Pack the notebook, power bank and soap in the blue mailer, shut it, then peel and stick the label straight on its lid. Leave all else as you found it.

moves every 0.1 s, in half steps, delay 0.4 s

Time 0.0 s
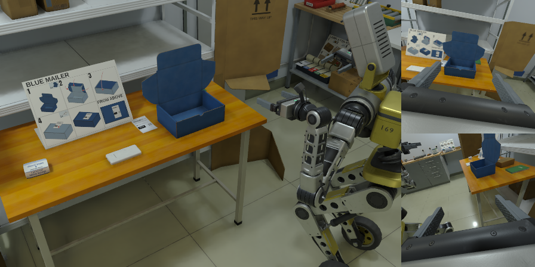C536 R657711688414527456454499589110e742748679 L562677554442512581581508557110e597741498

hold
B501500503
B504500511
B509500521
B514500532
L500500500 B518501542
R497500499 B521501551
L499500498 B524501558
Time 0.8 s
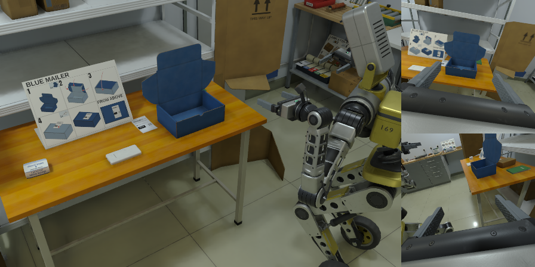C536 R654711689415527454452499588110e740748680 L562677552440512579580508559110e598741498

B526502564
B529502570
L501502497 B531502574
B531502577
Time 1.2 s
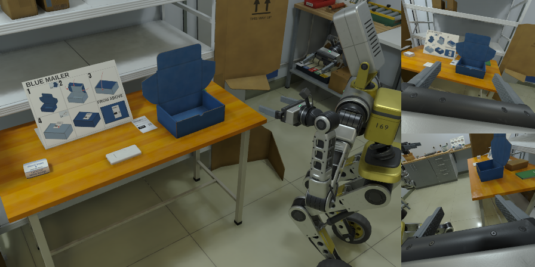C536 R636711689421527445443499582110e721748691 L561677542432512572573508568110e603741492

B531503578
B532503578
B531502575
B530501572
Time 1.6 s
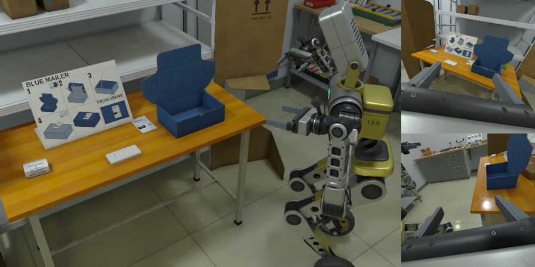C536 R600711683437527427425499566110e687748704 L562677522416512553554508584110e614741485

B528502567
B525502561
B522501554
B518501546
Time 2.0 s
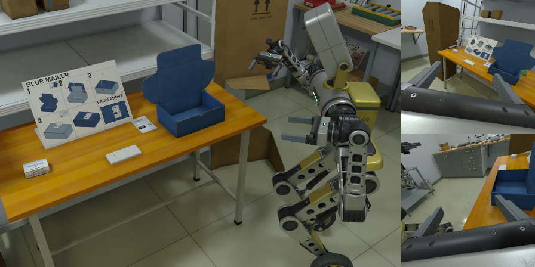C536 R567711668455527415411499546110e647748710 L568677503406512532533508594110e627742479

L498500501 B515501536
B511500526
R501500502 L498498501 B506500516
R502500503 L499498503
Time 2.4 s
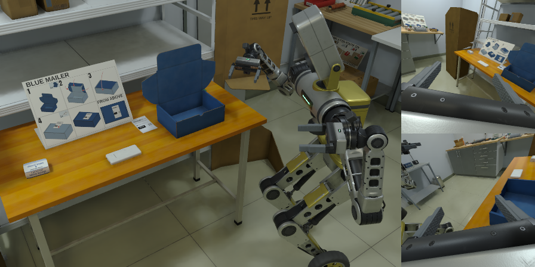C536 R545711652472527408404499529110e614748707 L576677490402512515516508598110e639742477

hold
hold
hold
hold
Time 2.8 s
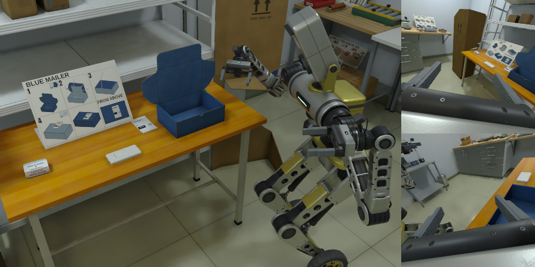C536 R537711645478527406402499522110e599748704 L579677485401512507509508599110e644741477

R507508526498516497500
R516516551497532495500
R522520567496542493500
R523522576496548493500
R524524582496550491500
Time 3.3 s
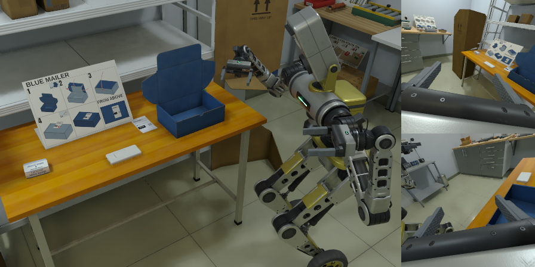C536 R538711645478527406403499523110e600748703 L579677486401512508509508599110e644741477

R526524581496550491500
R524524582495548492500
R523526583495548492500
R514526581495550492500
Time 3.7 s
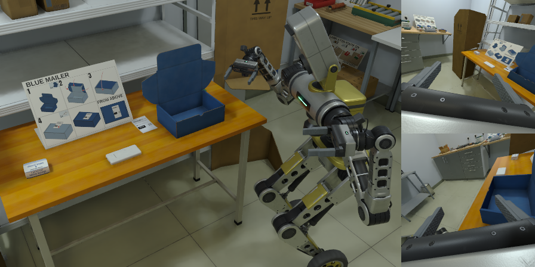C536 R542715659452525416414504551110e614756695 L579677486401512508509508599110e644741477

R504526576495550492500
R489530576492548488500
R475532576490546485500
R458536572486544483500
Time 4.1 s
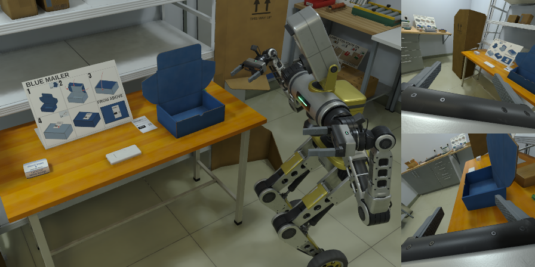C536 R547720675428526435436511576110e627761685 L579677486401512508509508599110e644741477

R442538568484544482500
R431538566482544483500
R424538563482544483500
R423540562484544482500
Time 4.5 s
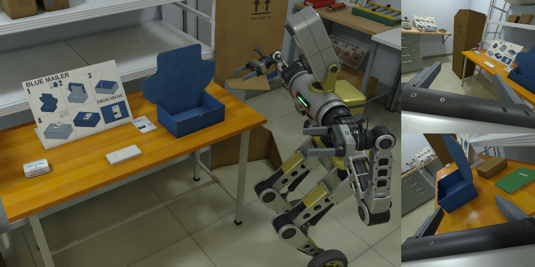C536 R545727695411532468474521594110e633761679 L579677486401512508509508599110e644741477

R424538559484544482500
R422532553483544480500
R421526544483544480500
R425520532489536472500
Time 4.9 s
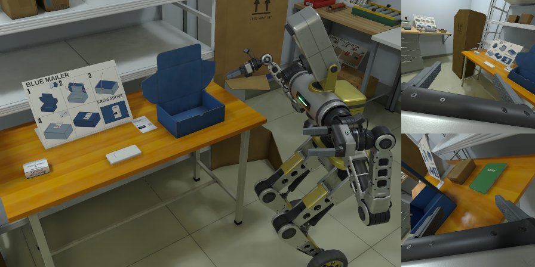C536 R531736710409542493509535593110e628760685 L579677486401512508509508599110e644741477

R428512521495528463500
R430504509499524458500
R433498500500520455500
R451492498501514464500
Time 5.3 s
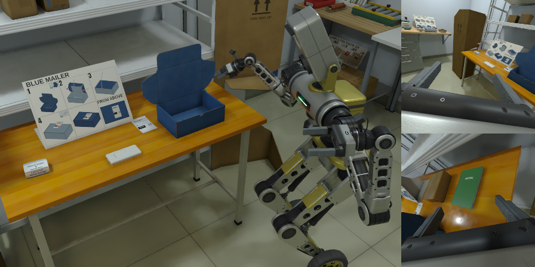C536 R514743721418555516544542579110e614757695 L579677486401512508509508599110e644741477

R467492497501510476500
R472496494500508481500
R469496492500506481500
R473494496500506481500e457428507
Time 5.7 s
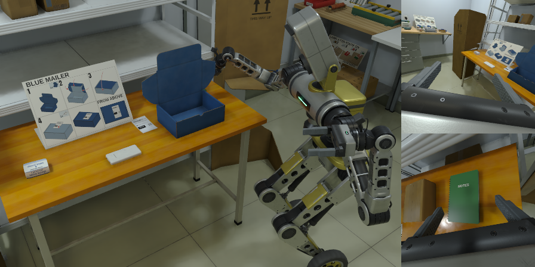C536 R498745724443577528569526568110e592739709 L579677486401512508509508599110e644741477

R481496500499508484500e459458495
R483496499499506487500e458486487
R481496500500504488500e456502480
R480496499500504488500
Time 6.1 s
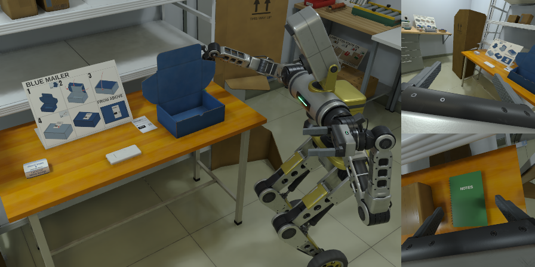C536 R492744723458585532576514563110e581721714 L579677486401512508509508599110e644741477

R484496494501504490500
hold
R497498499
hold
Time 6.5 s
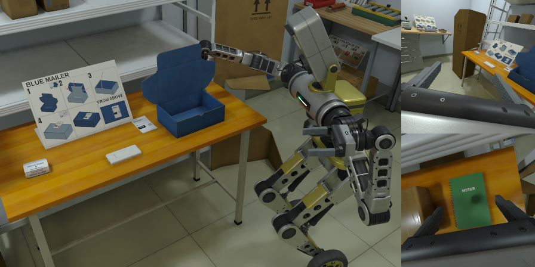C536 R487743723471590534581504558110e571716711 L579677486401512508509508599110e644741477

hold
R500534514493500512500
R500564529487500520500
R501562523488500515500e546480527
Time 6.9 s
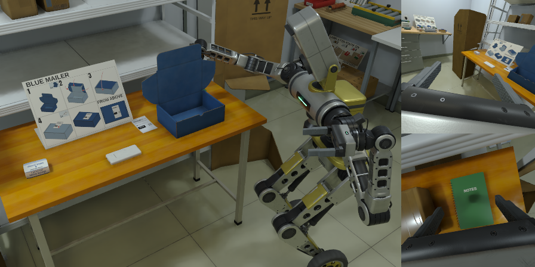C536 R485742723476591535582500557110e566718708 L579677486401512508509508599110e644741477

R499544506e523482514
R497532499e508502502
R496526498
R490516492500500500500
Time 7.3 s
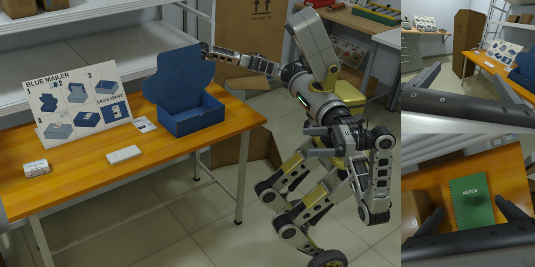C536 R485749726469590530582509556110e572717711 L579677486401512508509508599110e644741477

R484504489
R485504491504500495500
R491504494509500487500
R495508496509500487500
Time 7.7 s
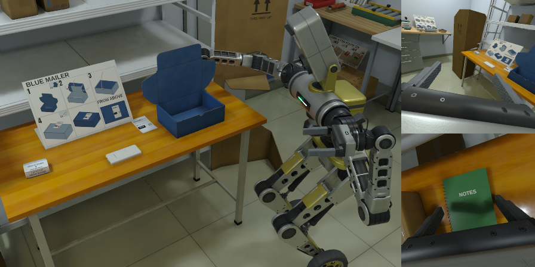C536 R484758726467590528582512556110e574717713 L579677486401512508509508599110e644741477

R496510498506500491500
R499512498506500494500
R499518498
R500520500501500494500
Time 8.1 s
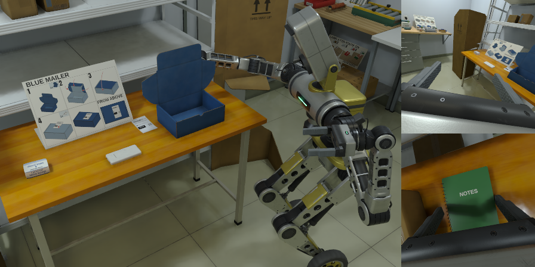C536 R482759725471591531582507556110e569721709 L579677486401512508509508599110e644741477

R500516500500500496490
R500510500499500498485
hold
hold
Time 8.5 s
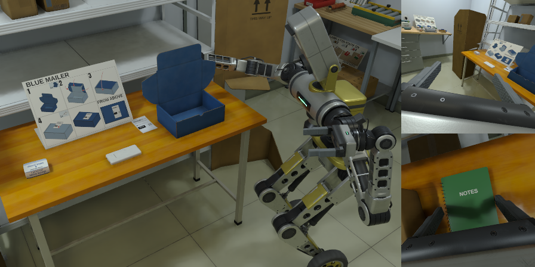C536 R481759724475590535583501556110e566722707 L580677485401512508509508599110e644741477

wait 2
R500500500 L500496500
R500488500e503484501 L500484500e500484500
R501470502e503466501 L500468500e500468500
R501456502e501458502 L500460500e500460500
R500460500e501462502 L500464500e499464503
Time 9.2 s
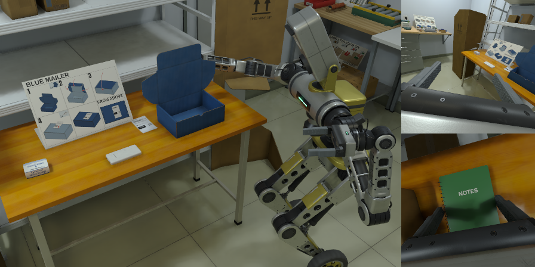C536 R481761724476591535583500556110e566722706 L579677486401512508509508599110e644741477

R500474500e502472499 L500476500e499476503
hold
hold
hold
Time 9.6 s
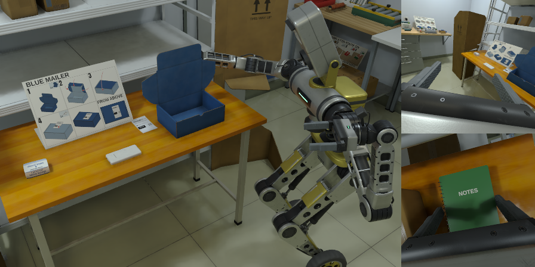C536 R481755724476591535583500556110e566717707 L579671486401512508509508599110e644735476

hold
hold
B497500500
B488500500
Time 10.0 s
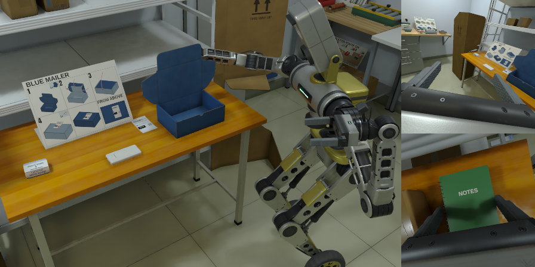C536 R481752724476591535583500556110e566713707 L579668486401512508509508599110e644732477

B474500500
B459500500
B449500501
B444500501
B445500501
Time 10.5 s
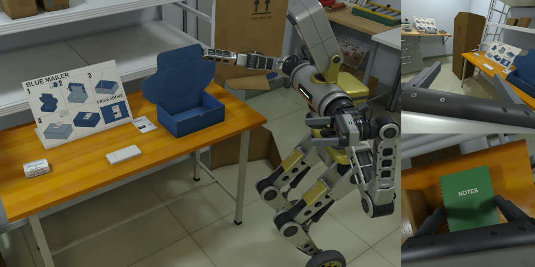C536 R483752725477591535583500556110e568713707 L581668486401512508509508599110e646732477

B451500500
B462500500
B476500500
B490500500
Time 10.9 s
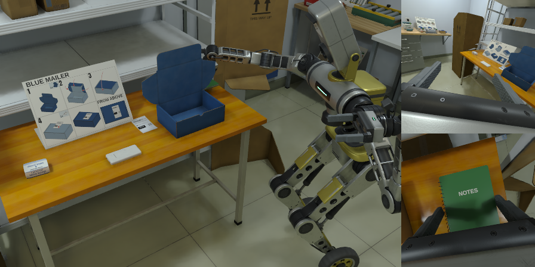C536 R503752730476591535582500557110e588713712 L602668491401512508509508599110e667732482

hold
hold
hold
hold
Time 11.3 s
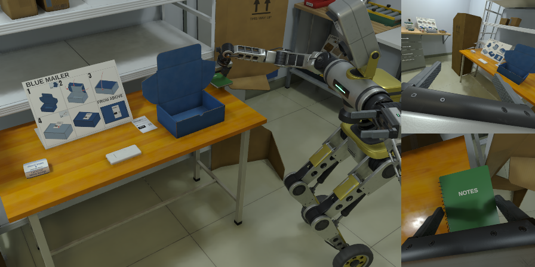C536 R521752734476591534582500557110e605713717 L619667496401512507508508599110e684732487

R500498500
hold
hold
R510498475497490499500
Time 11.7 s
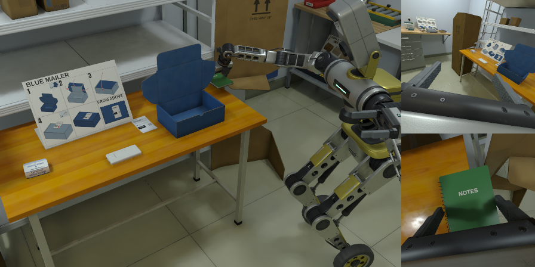C536 R520752734476591535582500557110e605713717 L619668496401512507508508599110e684732487

R523496447494478499500
R534492421492466498500
R543492401490458495500 L498502501502502499485
R548492390488454493500 L480518510505510492500
R551492386487454494500 L461534518509520485473
R552492385487454494500 L445546526513528480500
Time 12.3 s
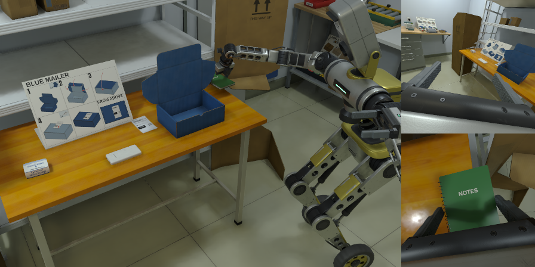C536 R523752729474591531578501563110e608712719 L619668496401512507508508599110e684732487

R552492385488452496500 L437556531517532475477
R552492385488452496500 L433560533518534472500
R552490385487452494500 L435558535516536473478
R552490385487452494500 L436556534516536473500
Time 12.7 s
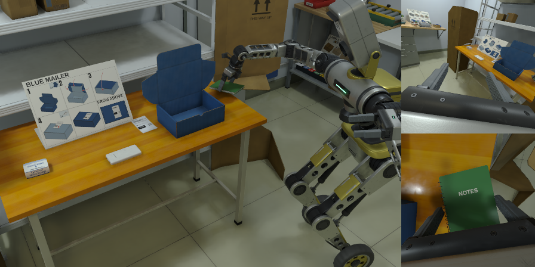C536 R532750709470594516557504582110e617703725 L616670497402516513514505599081e684732487

R552490385485452495500 L437554536516536473480
R544486391488456496500 L447548539517534475500
R535482399488458496500 L453540542515532476495e489418469
R524480415493464500500 L460532538509522480500e498398471
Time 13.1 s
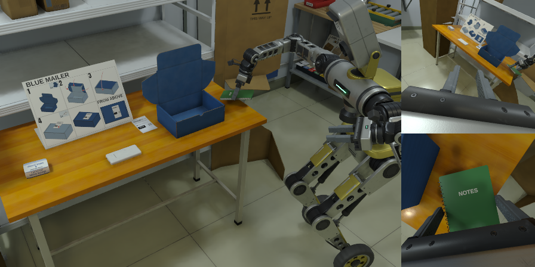C536 R545748681471596495520511597110e619697726 L600684505416532543541486590026e685728484

R512482437496472505500 L468524532500510488500e495420482
R505482449498476508500 L475520531496504493500e480464491
R506484453499478510500 L474520533494502494500
R503476441499474513500 L470522550492504491500
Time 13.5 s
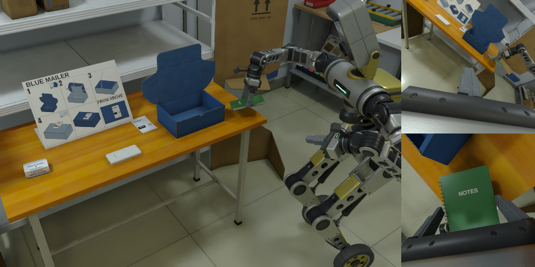C536 R555745657479595478487520597110e613710722 L588695514438540567558465574000e682713478

R498464423498464516500 L464522578488504489500
R495456411500458519500 L463516593485500484500
R491454406501456521500 L469504596485494481500
R492452403499456520500 L476490592488486474500
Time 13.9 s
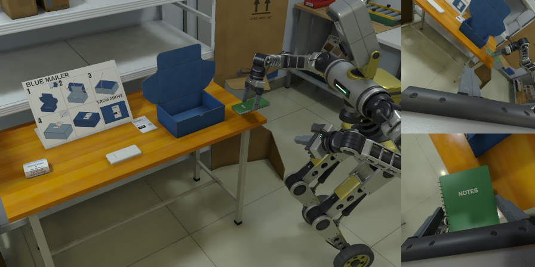C536 R557742645479594472467520592110e606717715 L581700521445546570559462571000e677704475

R493452404499456520500e440486429 L480478587491476468500
R494452406499456520500e445472438 L483470585493472464500
R493452407499458520500e452472436 L486464585493470464500
R493458419499462517500 L488466574494474468500
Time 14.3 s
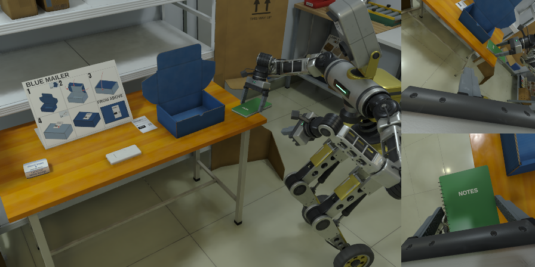C536 R556733626476591466438513578110e592722701 L574704540452559565554462575000e655710478

R497468440499472513500 L494472556496480476500
R499482465498484508500 L497482533499488487500
R500492486 L500492514500494496500
hold
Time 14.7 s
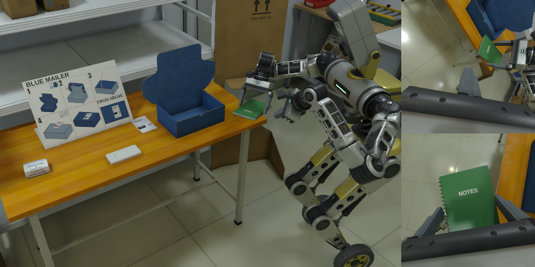C536 R555723605476587457415502553110e579717685 L570698559458575551528457586000e629701487

R500498500500500500500
hold
hold
R501500502
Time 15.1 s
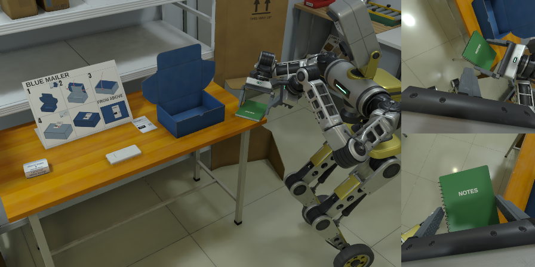C536 R554718596476585454408496540110e575715678 L569694568462581545513456589000e619694494

B502500506
B504500517
B506500529
R501500497 L501500497 B508500540
L501500497 B509501550
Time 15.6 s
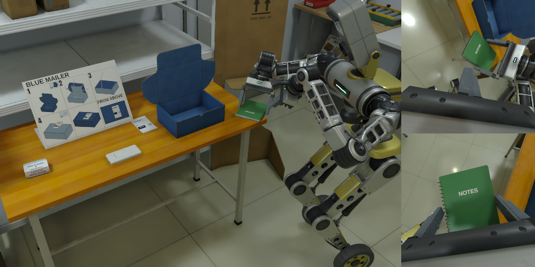C536 R554718596476585454408496540110e575715678 L569694567462581546513456589000e619694494

B511501558
B513501565
R499498498 B514501571
B514501575
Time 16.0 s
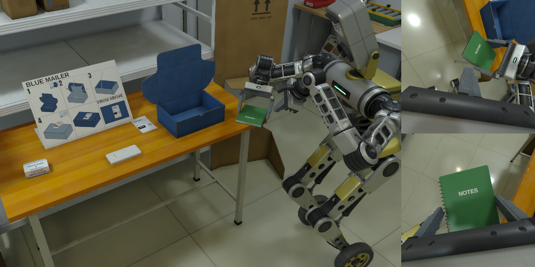C536 R553718586480585452405496532110e567715670 L570694559459581542506456590000e626694490

L502500499 B515501576
B515501576
B514501573
B513501569
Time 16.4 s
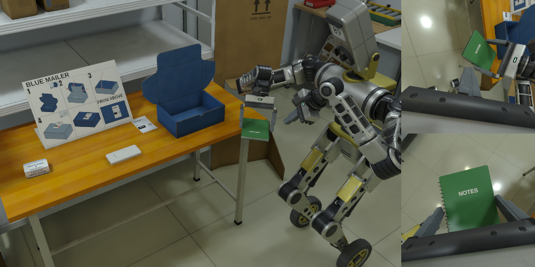C536 R554718557491585449401496510110e552715646 L577694535450581532486456589000e645694482

B512500564
B511500556
B509501547
R499498503 B507501537
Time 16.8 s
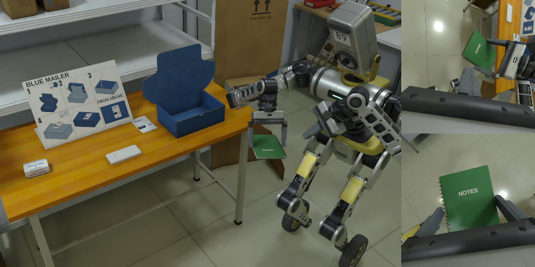C536 R563718530503585448401496487110e539715615 L590694513444581520466456583000e668694477

B505500526
B503500514
R497500502 L497500502 B503500502
B507500492
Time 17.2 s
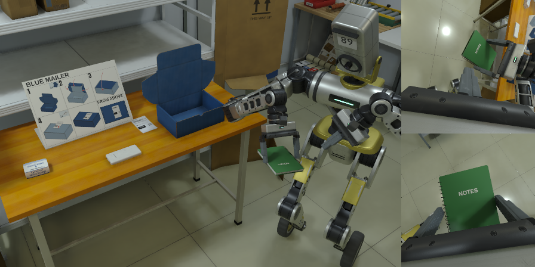C536 R572718512512585449404496471110e535715591 L601694500442581510453456576000e686694477

B514499482
B523499473
B532499464
B539499456
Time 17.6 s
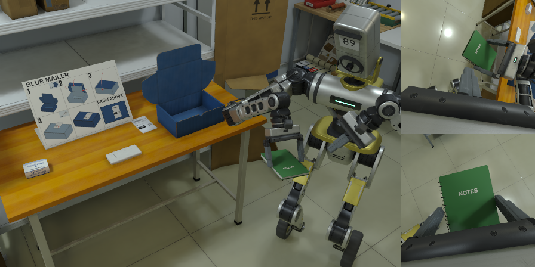C536 R573718509513585450405496468110e534715584 L603694497441580508450456575000e691694478

R498500501 L497500499 B545498448
B551497441
B557497434
L498502501 B561496429
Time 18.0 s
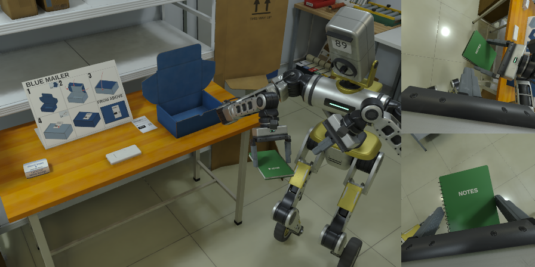C536 R559718507509585448403496477110e528715586 L588694493442581514457456579000e676694467

B564495426
L499500503500502500500 B566495424
B567495422
B568495421
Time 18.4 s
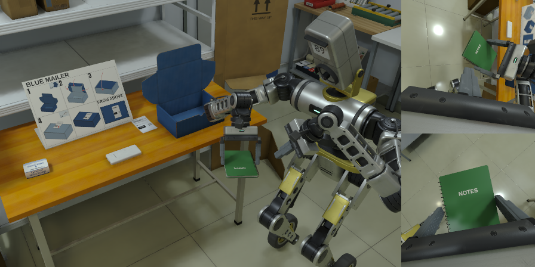C536 R530718508499585448400496496110e515715591 L555694489446581524473456586000e639694448

B567495421
B565495423
B563496427
B559496431
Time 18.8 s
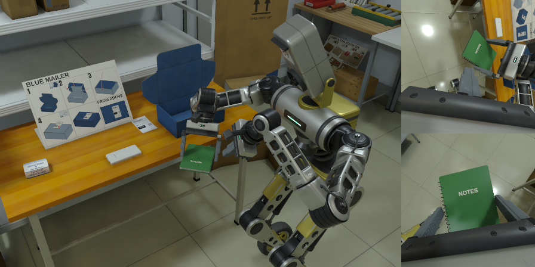C536 R494718517487585450402496519110e499715601 L514694492454581537495456590000e587694433

B555497436
B549497443
B543498450
B536499458
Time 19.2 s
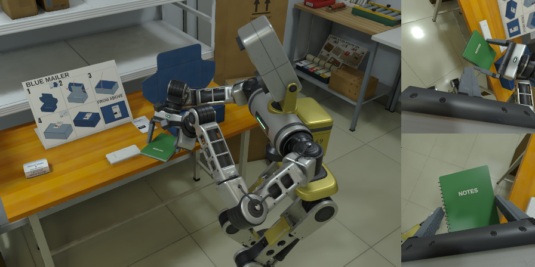C536 R462718533475585454409496542110e487715614 L476694505464581547516456588000e532694430

B529499466
L501498497 B521499475
R502498499 B513500485
R501498497 L502500496500498500500 B505500494
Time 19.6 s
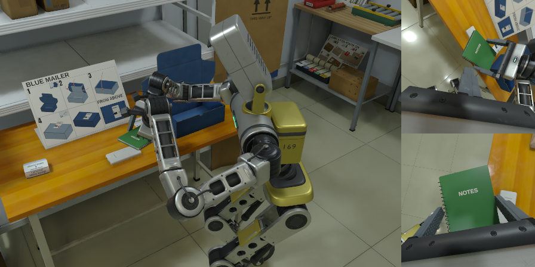C536 R442718550468585459418496556110e479715626 L451694520472581552531456584000e490694437

hold
hold
hold
hold
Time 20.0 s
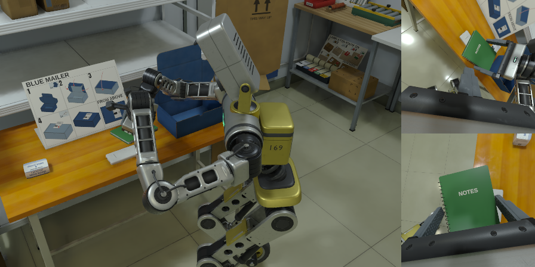C536 R435718557465585461422496562110e477715632 L441694526476581554536456582000e472694443

B500500498
B500500491
B500500482
B499500472
B499500463
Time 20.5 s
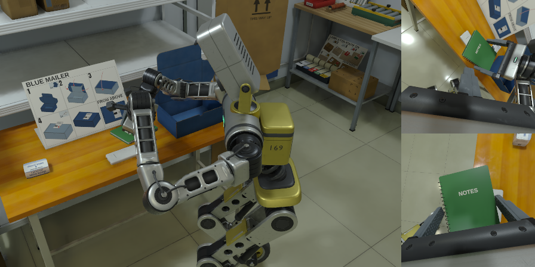C536 R435718557465585461421496562110e477715632 L442694526475581554535456582000e473694442

R501498502 L501500502 B499500455
L499500503 B499500448
R501500502 B498500441
B498500434
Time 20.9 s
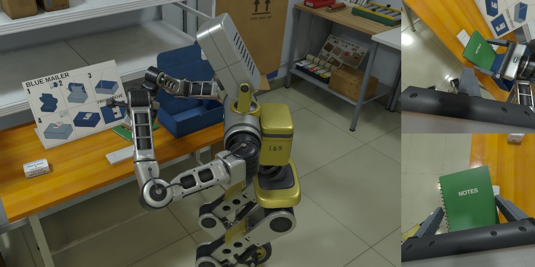C536 R436718562464585463424496565110e482715635 L442694530477581555539456581000e468694446

B498500429
B498500426
B498500423
R501498502 B498500421
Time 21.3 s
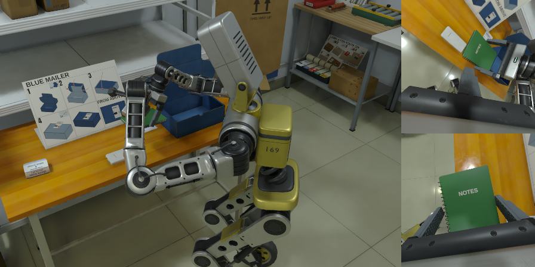C536 R442718581458585469436496577110e499715645 L443694549487581558552456573000e455694461

B497500421
B497500422
B498501423
B498501426
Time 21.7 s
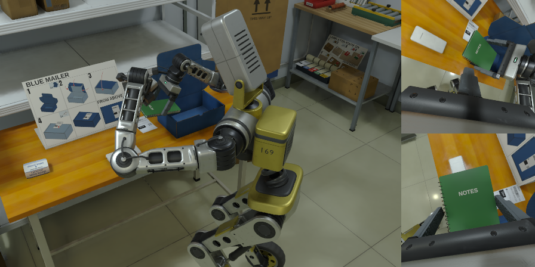C536 R456718604452585480455496589110e525715653 L449694572501581559567456560000e441694484

L500500500 B498500430
B498500435
B499500441
R499500498 B499500448
